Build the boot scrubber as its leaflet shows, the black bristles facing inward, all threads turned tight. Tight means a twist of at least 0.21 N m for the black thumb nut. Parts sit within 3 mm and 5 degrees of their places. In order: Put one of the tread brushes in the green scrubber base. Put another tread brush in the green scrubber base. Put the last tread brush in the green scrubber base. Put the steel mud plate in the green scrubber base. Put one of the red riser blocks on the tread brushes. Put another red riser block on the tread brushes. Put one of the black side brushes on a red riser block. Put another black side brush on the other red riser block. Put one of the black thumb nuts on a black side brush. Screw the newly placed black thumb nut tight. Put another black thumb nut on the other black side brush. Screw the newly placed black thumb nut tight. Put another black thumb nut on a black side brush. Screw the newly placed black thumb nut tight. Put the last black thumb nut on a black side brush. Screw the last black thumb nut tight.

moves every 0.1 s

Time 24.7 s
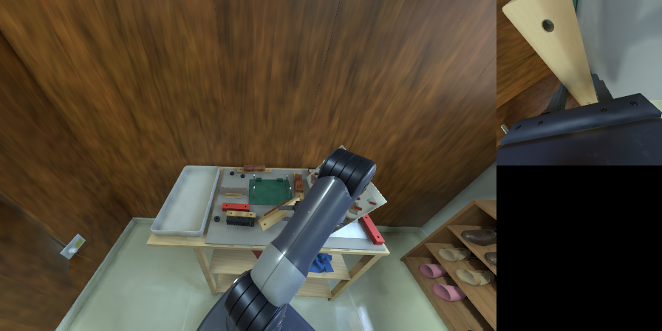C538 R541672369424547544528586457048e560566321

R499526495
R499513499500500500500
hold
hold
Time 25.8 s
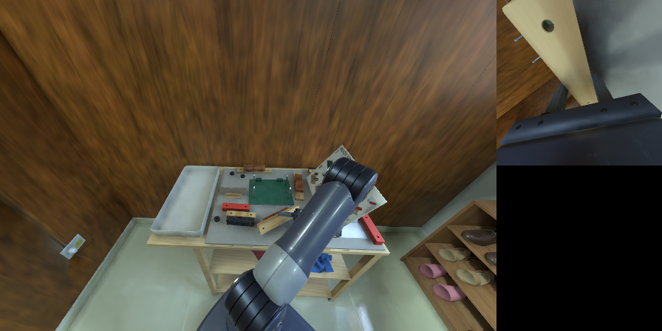C538 R541679368423545546523586455048e564572323

hold
R500503499500500501500
R500506499
R499506499
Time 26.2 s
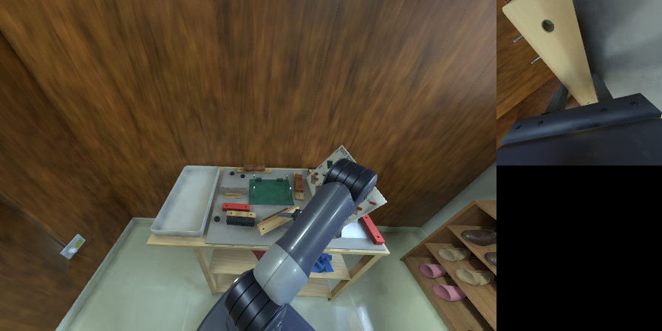C538 R541680368423544546523587455048e565573323

R499506500
hold
hold
R499499499
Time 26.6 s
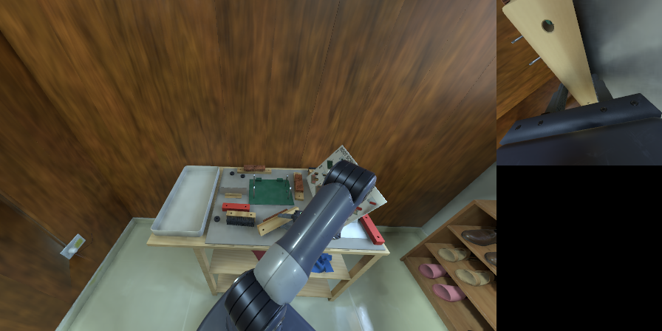C538 R541682368423544546523587455048e565575324

hold
hold
hold
R500500500500499500510
R499500500500499500507
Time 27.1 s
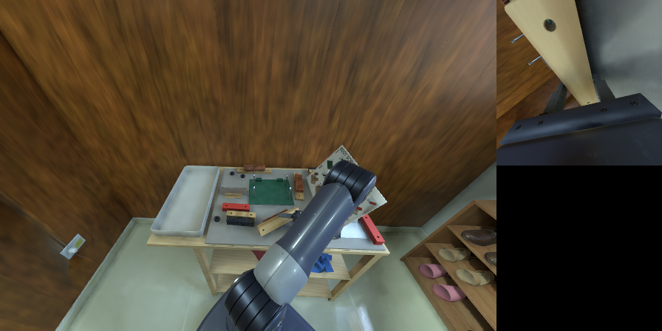C538 R541682368423544546523586455057e565575324

hold
hold
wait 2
R503498498
R507495495
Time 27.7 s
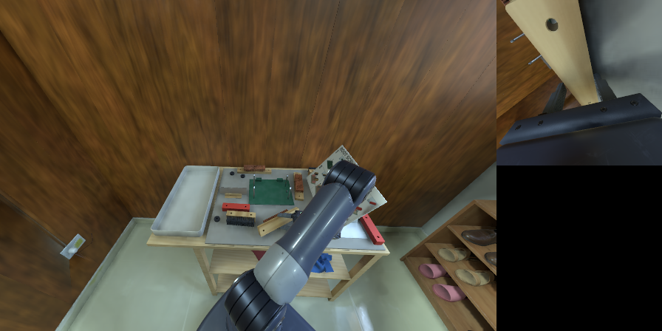C538 R542682367423544546523586455055e566575324

R511493493
R512493493
R509494494
hold
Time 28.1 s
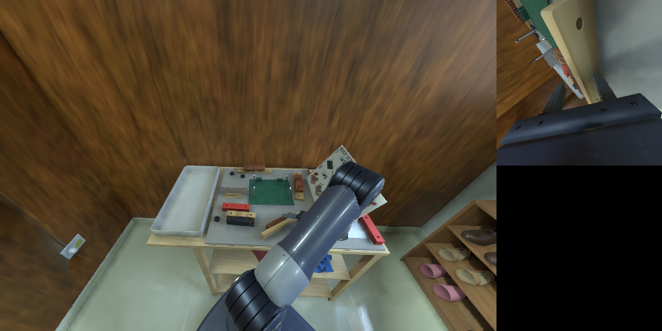C538 R546679365423544546523587455055e567573320

hold
hold
hold
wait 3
R513492492501500499500
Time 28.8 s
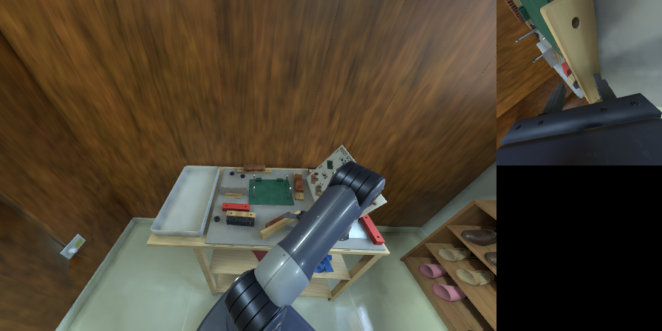C538 R547679364423544546523587456055e567573320

R525485485502498497500
R521487487508492489500
R510492494515485481513
R502495499517482478500
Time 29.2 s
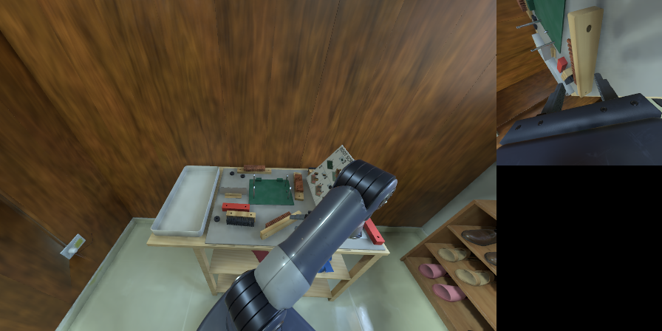C538 R555674360426552542545585474063e567568315

R499496501517480478500
R497497502517478478500
R497497503516478479500
R496497504516477480500
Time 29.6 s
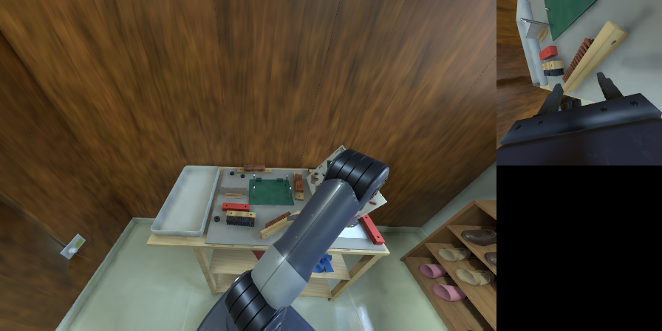C538 R554673361433566533573567514068e559561315

R495497504515476481500
R494497504513475481500
R493497505513473482500
R493497505512472484500
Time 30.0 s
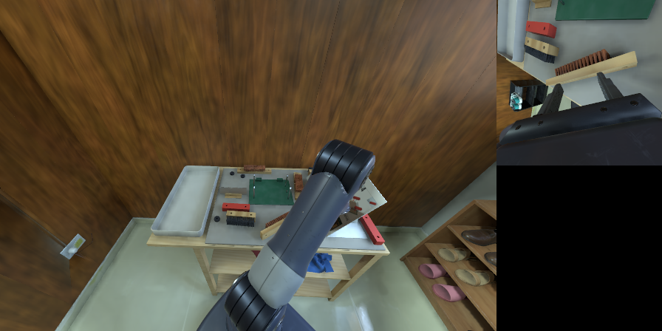C538 R552672363441577525575543550068e551555316

R494498505511472484500
R494498505510472485500
R493497504509471486500
R493497505509470487500
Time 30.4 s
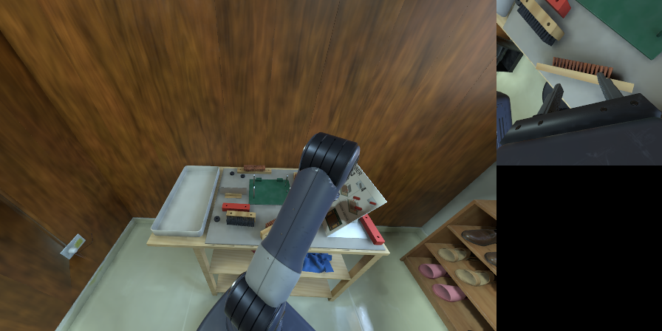C538 R549671365452587512548514586068e544552318

R493498505508469488500
R493498505507468489500
R493498504505468490500
R493498504504467491500
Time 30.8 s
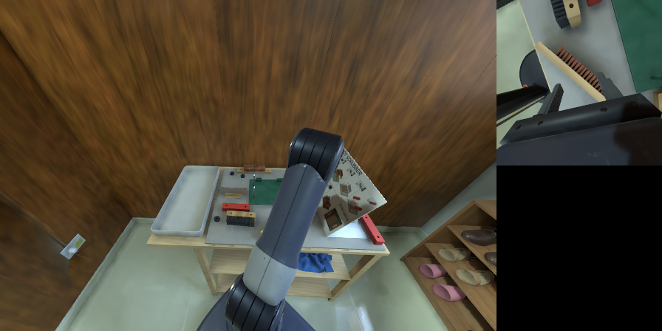C538 R546670367464593500502501600068e537550321

R494499503503468492500
R495499503503468493500
R496501502502470494500
R496505500500479496500
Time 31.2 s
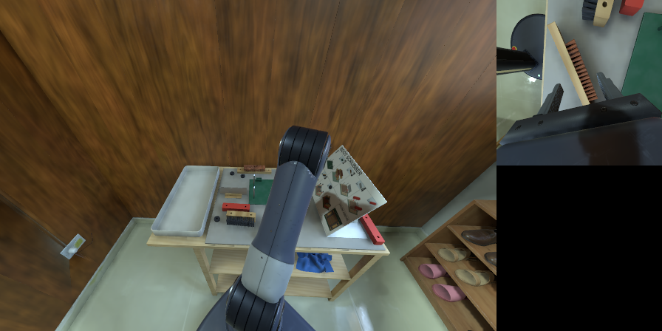C538 R545670368476596489457499590068e532550324

R497508499500488498500
R498506499
R499502499500499500500
hold
hold
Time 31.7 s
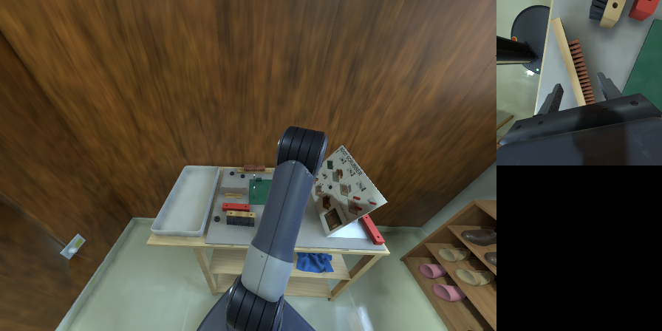C538 R544673368477597488451500587068e531551325

hold
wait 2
R496510497
R493520495
R493522495
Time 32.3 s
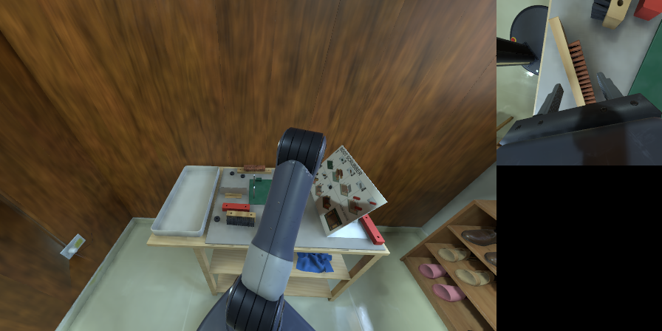C538 R542677367477597487451500587068e532553327

R495517497
R497510498
hold
hold
R500499500500500500460
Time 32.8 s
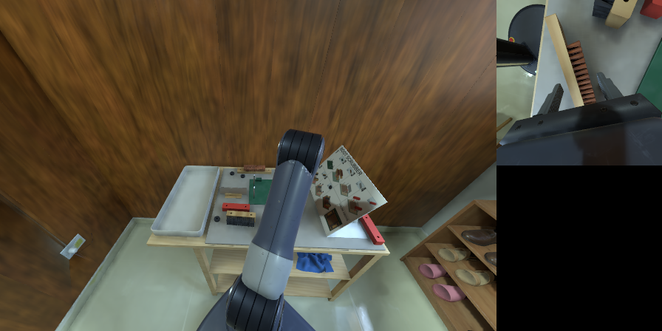C538 R541682366477597487451500587068e533555330

R500500500499500500460
R499500499500500500460
R499499499500500500460
R500499499500500500460
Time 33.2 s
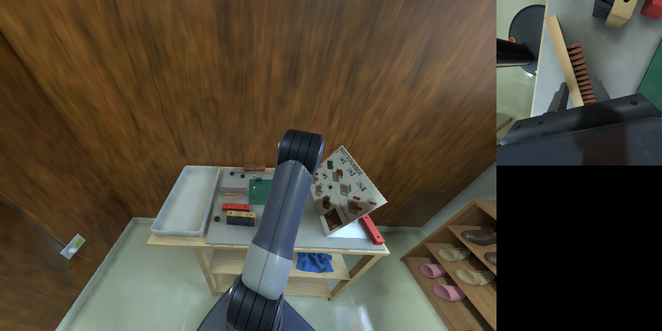C538 R541682366477596487451500587042e533555330

R500500500500500500490
R500499500500500500490
R500499500500500500490
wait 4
R501491501506500502500
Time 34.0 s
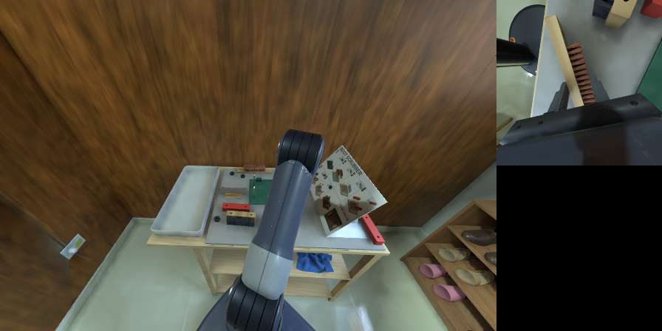C538 R541682366477596488451499587042e533555330

R503483503513500506500
R508485505521500510500
R513491506526500513500
R516494507528501515500
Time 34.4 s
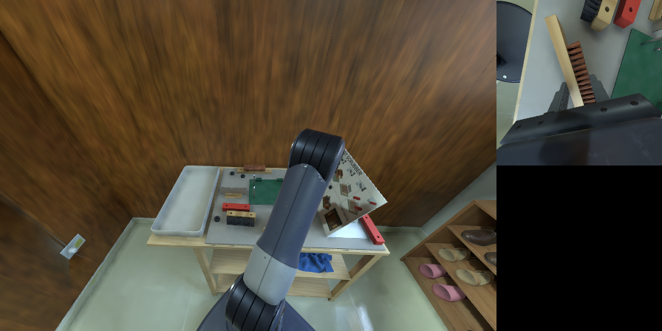C538 R545676369461590520455463581042e538551321

R517495507528501515500
R517495507528501515500
R516495507527500515500
R514498506525500515500
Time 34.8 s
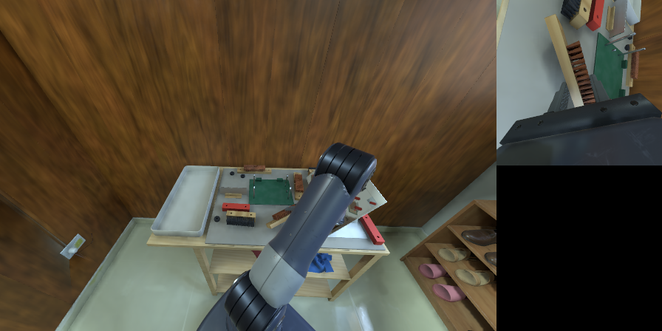C538 R552674372444564553469425558042e554558318

R511502505523500514500
R506508502514501508500
R501514500
R499510500
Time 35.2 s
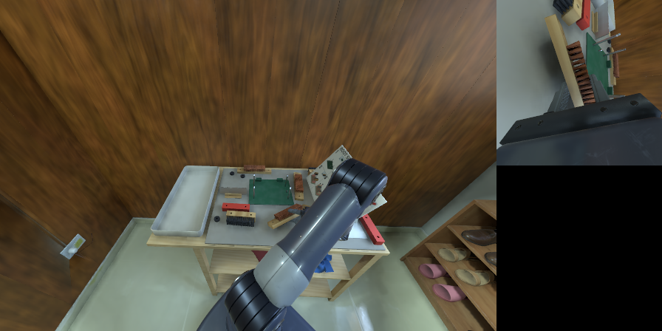C538 R555679373439548563477413545042e565570319

hold
R499500499
hold
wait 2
R499501500
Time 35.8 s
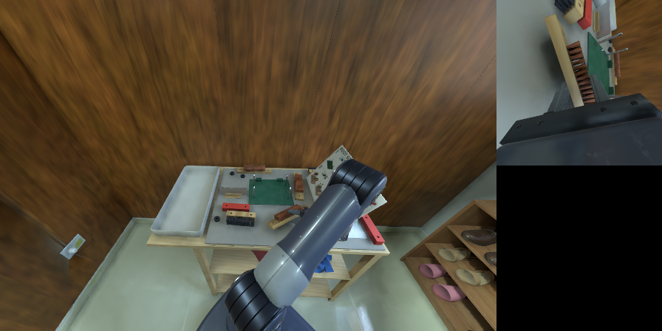C538 R555679373439549563477414545042e566570319

R499504500501499501500
R499505501
R499505500
R499502500
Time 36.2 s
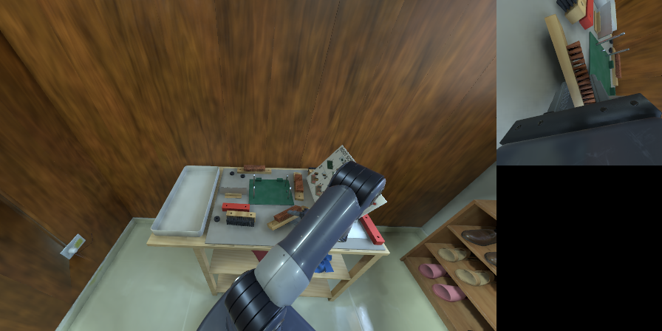C538 R554682373438548562477413544042e567573320

hold
hold
R499500500500500500510
R499500500500500500507
hold
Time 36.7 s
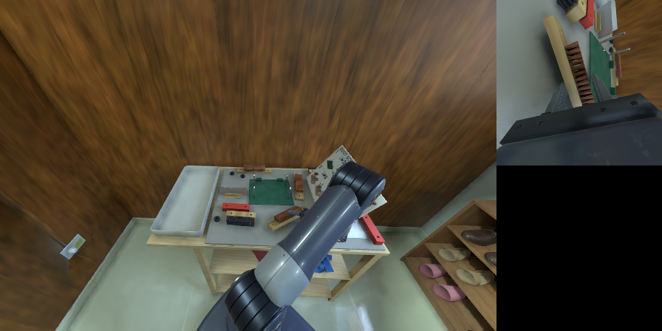C538 R554682373438548562477413544051e567573320

hold
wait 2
R500499499
R504496495
R507493492
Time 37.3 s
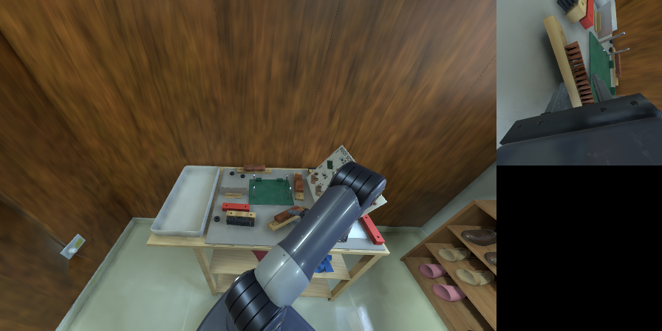C538 R555681373438548562478413544049e567572319

R508492490
R508493491
R505495494
R501498498
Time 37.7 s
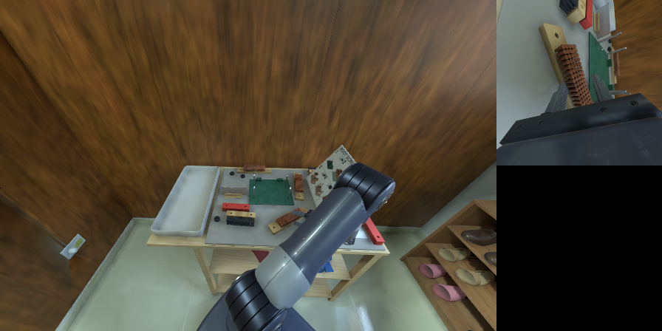C538 R558678369438548563478413544049e568571316

hold
hold
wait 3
R497491498503497492500
R494483495507493484525
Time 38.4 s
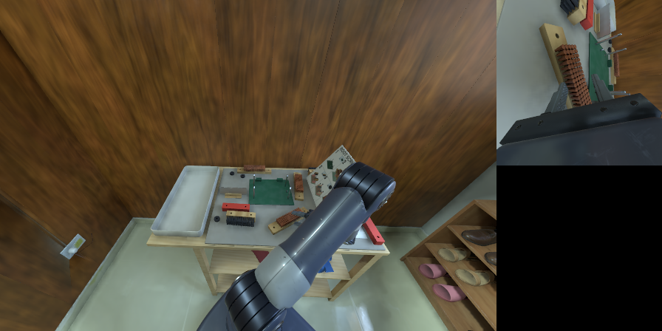C538 R558678369438548562476413544049e567569315

R489484492509489477500
R486491489510486472500
R485495488510484471500
R485497488509484472500
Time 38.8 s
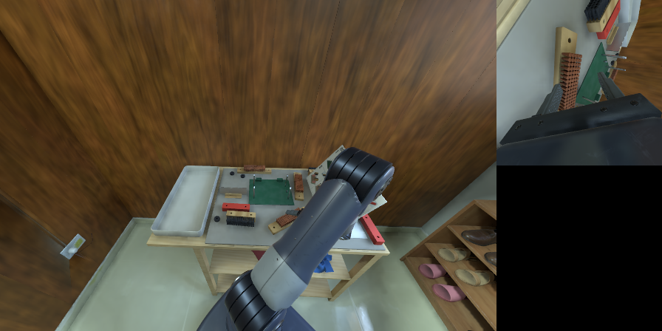C538 R553672365449562559435427521074e557556312

R485498488509483472500
R487498489507483474500
R491499493505486480500
R495500496503490486500
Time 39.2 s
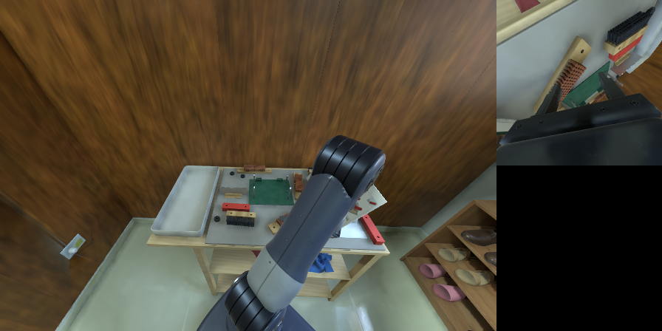C538 R548672361461573556411455496074e547549309

R498500498501495493500
hold
R500500500500500500500
hold
B499499500
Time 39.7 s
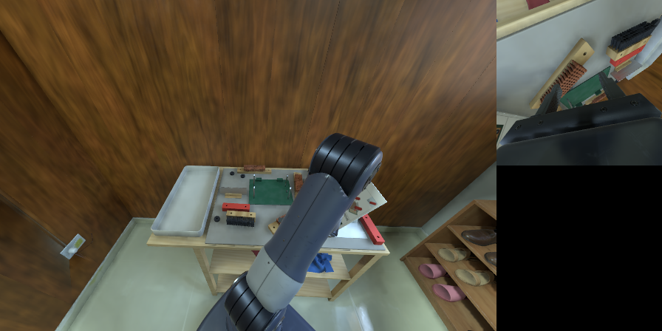C538 R548672360463575555408461491074e546548309

B494493500
B486483500
B481477500
B484481500
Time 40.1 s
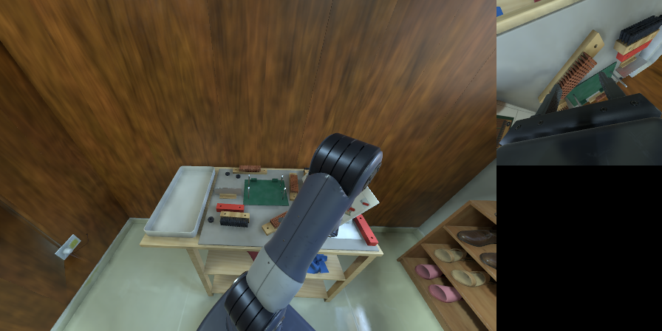C538 R548672360463575555408461491074e544548308

B492491500
hold
hold
hold
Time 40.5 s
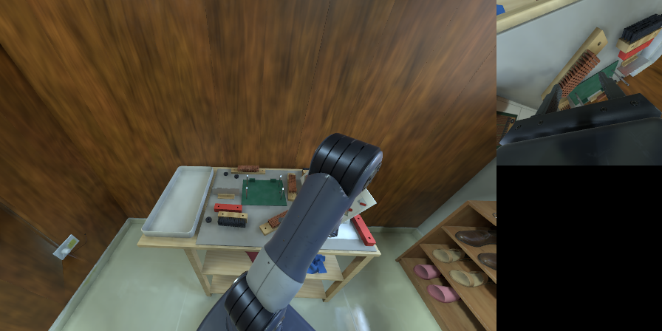C538 R548672360463575555408461491074e546548309

hold
hold
hold
R500500501502493490500
R500500503504485480500
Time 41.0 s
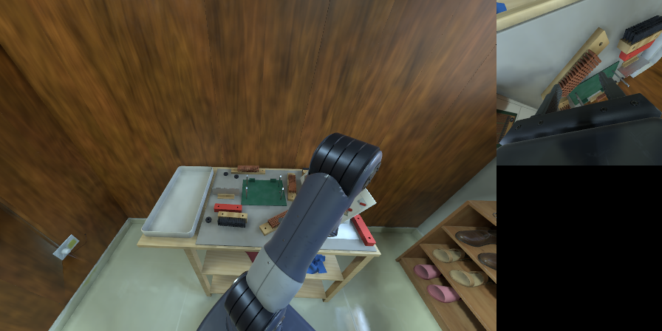C538 R548672360465576554407466487074e545547309

R498499505504480475500
R498499506503478473500
R498498506502477473500
R498498506500477473500
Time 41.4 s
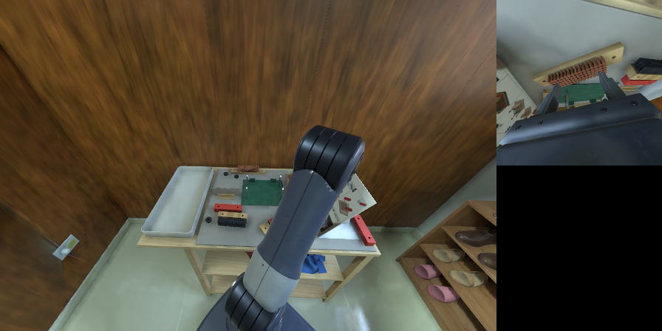C538 R547672363480585549411504456074e536543309

R498498507499476474500
R498498508498475474500
R499498508497476475500
R498498507496476477500
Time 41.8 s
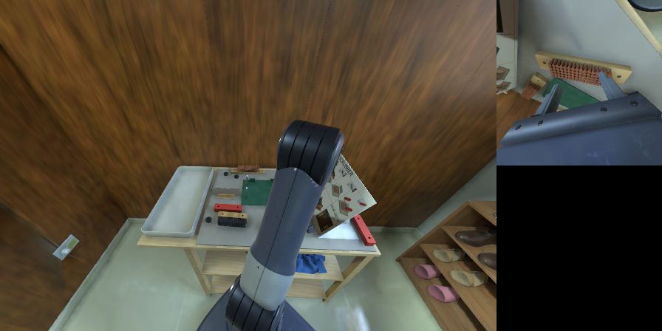C538 R547671366498591541441532426074e528541310

R498498506495478480500
R499499506495481482500
R499499506494482483500
R498499505493482484500
